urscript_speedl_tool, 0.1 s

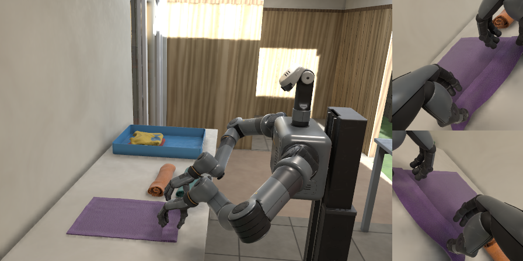R -65 754 1345, -15 99 1, -97 -14 -21, 38, tips 17 20 124, 26 74 124, 6 74 124, -15 74 121. L -70 755 1173, -14 99 0, 94 13 -32, 38, tips 17 -19 124, 26 -74 125, 6 -74 125, -15 -74 121. Base. Camera 1605, 1 30 95, 100 -3 0

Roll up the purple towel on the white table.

speedl(in_tool([0.018, -0.051, 0.030, -0.32, -0.06, -0.03]), a=5) # right
rq_move(159) # right
set_thumb([0.000, 0.000, 0.000]) # right
set_index([0.000, 0.000, 0.000]) # right
set_middle([0.000, -0.011, 0.000]) # right
set_ring([-0.004, -0.011, 0.001]) # right
speedl(in_tool([0.016, 0.056, 0.031, 0.32, -0.11, 0.00]), a=5) # left
rq_move(159) # left
set_thumb([-0.001, -0.010, 0.000]) # left
set_index([0.005, 0.011, 0.000]) # left
set_middle([0.000, 0.010, 0.000]) # left
set_ring([-0.004, 0.011, 0.001]) # left
set_base([0.000, 0.000, 0.00])
